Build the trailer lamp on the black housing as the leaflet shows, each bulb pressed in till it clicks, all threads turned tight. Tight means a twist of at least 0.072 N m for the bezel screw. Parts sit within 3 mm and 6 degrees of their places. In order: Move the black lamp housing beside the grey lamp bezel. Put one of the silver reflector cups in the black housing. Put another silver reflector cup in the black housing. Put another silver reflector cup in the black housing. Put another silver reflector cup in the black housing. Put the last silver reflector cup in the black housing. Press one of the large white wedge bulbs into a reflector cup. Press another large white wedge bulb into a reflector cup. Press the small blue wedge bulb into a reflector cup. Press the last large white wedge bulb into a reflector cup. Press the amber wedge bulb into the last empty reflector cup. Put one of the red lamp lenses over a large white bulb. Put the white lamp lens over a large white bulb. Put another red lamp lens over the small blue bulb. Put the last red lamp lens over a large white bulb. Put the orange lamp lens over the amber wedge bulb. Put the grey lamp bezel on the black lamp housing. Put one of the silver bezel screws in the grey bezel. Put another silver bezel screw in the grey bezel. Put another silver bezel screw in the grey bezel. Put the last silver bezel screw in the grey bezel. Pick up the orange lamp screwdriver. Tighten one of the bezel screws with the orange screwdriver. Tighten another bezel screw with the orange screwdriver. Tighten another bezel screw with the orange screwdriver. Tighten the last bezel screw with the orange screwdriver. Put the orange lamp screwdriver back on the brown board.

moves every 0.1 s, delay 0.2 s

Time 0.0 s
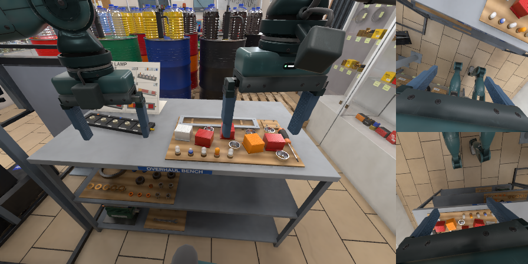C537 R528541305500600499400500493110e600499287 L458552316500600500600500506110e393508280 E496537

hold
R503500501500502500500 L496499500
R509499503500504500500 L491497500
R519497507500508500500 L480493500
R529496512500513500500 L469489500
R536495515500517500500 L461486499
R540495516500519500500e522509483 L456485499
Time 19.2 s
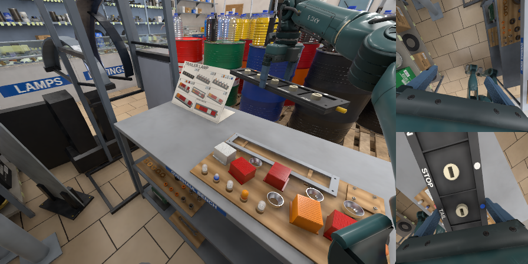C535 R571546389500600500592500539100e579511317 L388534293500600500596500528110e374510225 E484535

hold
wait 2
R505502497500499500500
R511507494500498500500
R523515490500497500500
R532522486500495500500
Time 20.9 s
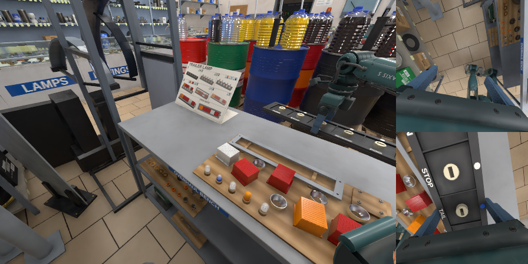C535 R619583367500600500578500563100e617530293 L389534294500600500596500527110e374510226 E484535

R542530480500493499500
R539531481500494499500
R533535484500495500500
R526538488499496500500
R515540493
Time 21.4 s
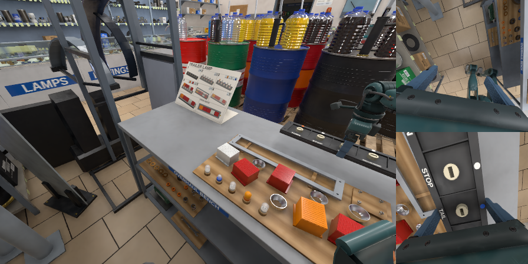C535 R638600358499600501570500572100e623538285 L389534294500600500596500527110e374510226 E484535

R506538497
R501528499500500499500
R500516500
R499507500
R499502500e500505499 Le500500500
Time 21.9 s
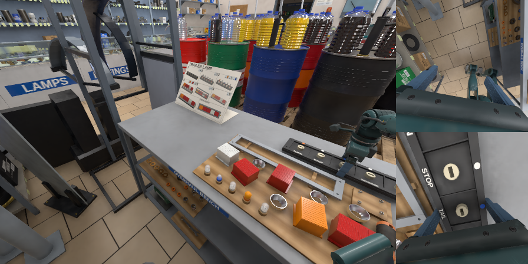C535 R642619357500600500569500573100e622541288 L389534294500600500596500527110e374510226 E484535

hold
hold
hold
R500501500500500499510
hold
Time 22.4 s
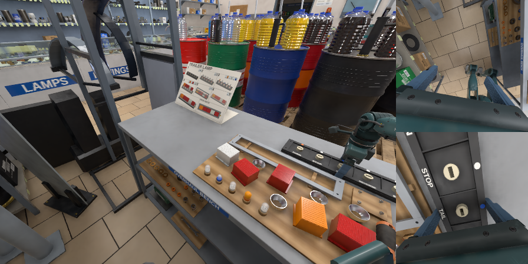C535 R642619357500600500569500573101e622542287 L389534294500600500596500527110e374510226 E484535

hold
R500500499499500500500
hold
hold
hold
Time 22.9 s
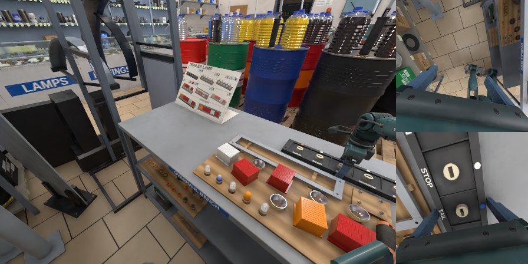C535 R642619357500600500569500573110e622542288 L389535294500600500596500527110e374510226 E484535

hold
R500500501
hold
R500500501
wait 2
R500492500
R500482500
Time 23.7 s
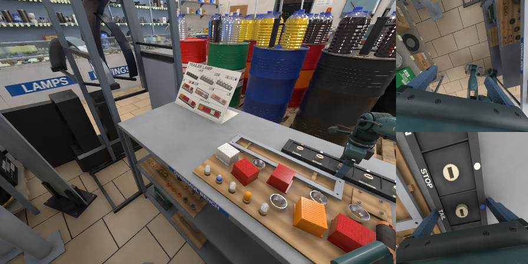C535 R642619357500600500569500573110e622542288 L389535294500600500596500527110e374510226 E484535

R499469500
R495460500500502500500
R485464501500506500500
R475475500500511500460
R465488501500516500460
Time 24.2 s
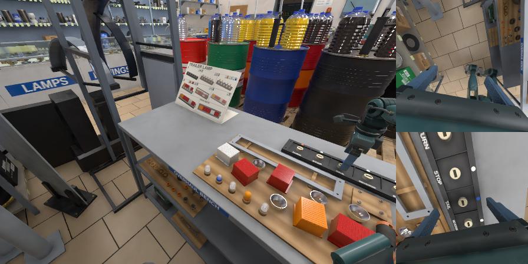C535 R638602357500600500573500569110e624540284 L389534294500600500596500527110e374510226 E484535

R459496501500519500460
R455500501500519500460
R454500501500519501466
R454500501500520501500
R454499501500520501500
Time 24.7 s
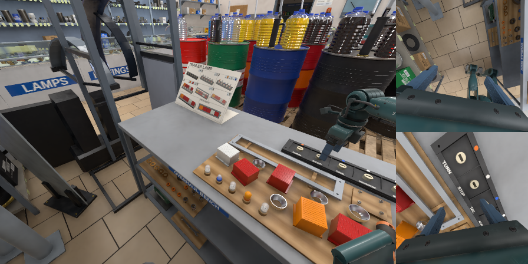C535 R617600357500600500590500543072e624540283 L389534294500600500596500527110e374510226 E484535

R454499501500520500500
R454500501500520500500e492492512
R455500501501520501500
R455499502501520501500
R455500501500520501500
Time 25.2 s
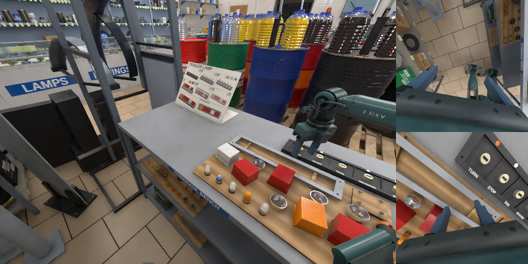C535 R590600358500600501600500504056e621537289 L389535294500600500596500527110e374510226 E484535

R454500501500519500500
R454500501500519500500
R456501501500519501500
R464504501500516501500e485494517
R473508500500512500500e487496514
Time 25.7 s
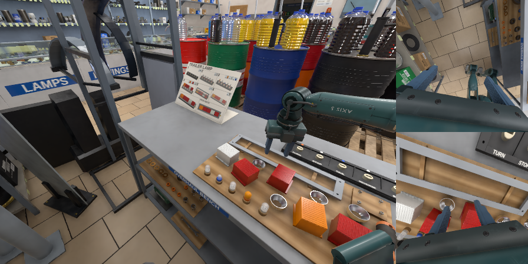C535 R567600358500600500595500469056e614535299 L389535294500600500596500527110e374510226 E484535

R485508500500507500500e492497508
R494507500e497500503
hold
hold
hold
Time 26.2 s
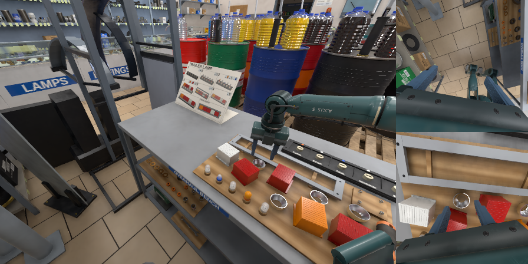C535 R561603358500600500592500461056e610533303 L389534294500600500596500527110e374510226 E484535

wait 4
R500504500
R499508500
R499513500
R499516500
R499515500501501500500
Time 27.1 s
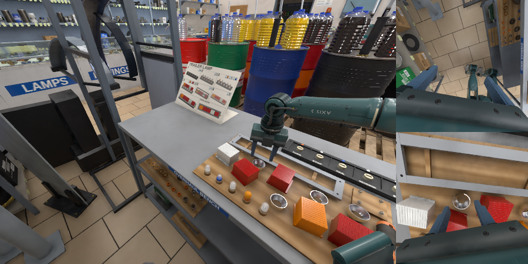C535 R561607358500600500592500461056e609534304 L389534294500600500596500527110e374510226 E484535

R499511500
R500505499
hold
hold
hold
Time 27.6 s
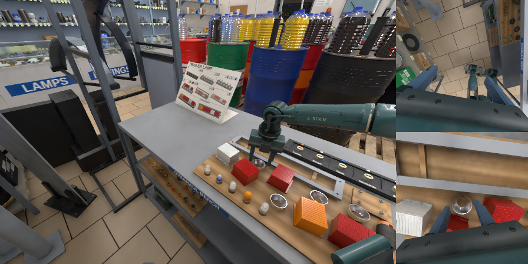C535 R561611358500600501592500460056e609536304 L389534294500600500596500527110e374510226 E484535

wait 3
R500501500
R500503500
R500507500499499500500
R500510500
R499509500
R500506500
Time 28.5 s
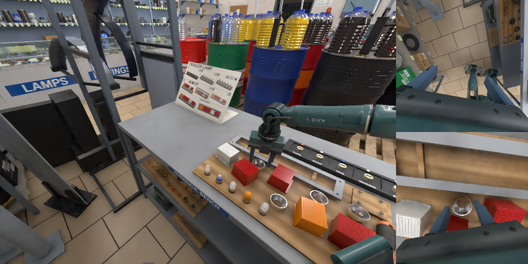C535 R561614358500600500592500461056e609537305 L389534294500600500596500527110e374510226 E484535

R500503500
hold
hold
R500500500500500500460
R500500500500500500460
R500500500500500500460
